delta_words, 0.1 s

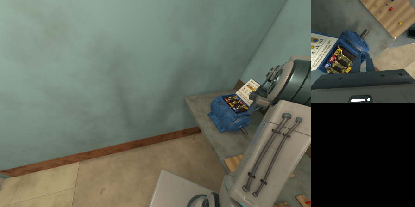R 517 508 427, 0 100 -1, -49 -1 -87, 13. Base. Camera 750, 0 73 69, 100 0 0

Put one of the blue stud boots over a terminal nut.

R right 5 up 15 away 56 ccw 5 close 12 B500500500
